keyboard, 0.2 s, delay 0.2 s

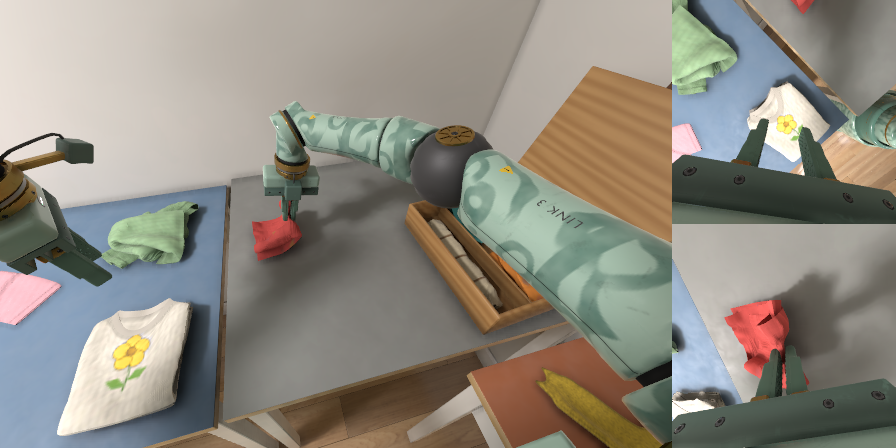R -110 430 450, -17 99 -4, 96 17 23, 7. L -332 299 214, 6 99 10, 70 3 -71, 40. Base. Head -14 46. Camera 503, 0 72 70, 100 0 0

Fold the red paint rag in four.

R> a5 r23 s1 l2 x1
